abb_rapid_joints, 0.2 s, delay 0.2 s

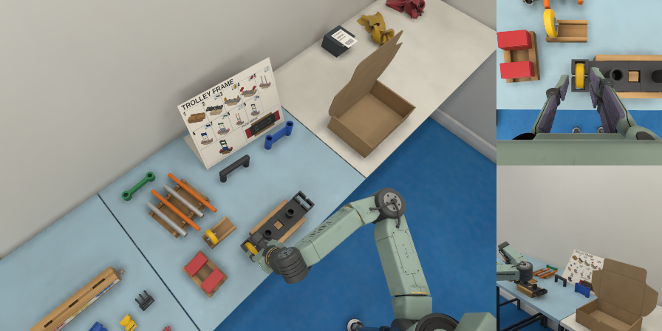R joints 44 91 -77 127 -109 96 80, 692 125 121, 46 0 -89, 0 -100 0, 36. Torso joints 601. Base. Camera 574 311 1142, 32 -33 -89, -68 -74 3
MoveAbsJ [43.7,90.5,-76.9,127.3,-109.0,96.3,80.2], vmax, fine, tool0;
g_MoveTo 36.2;
Set_torso [601.3];
Set_base [0.0,0.0,0.0];

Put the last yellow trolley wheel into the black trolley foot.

MoveAbsJ [33.4,93.2,-77.6,110.8,-109.2,94.0,74.9], vmax, fine, tool0;
g_MoveTo 40.2;
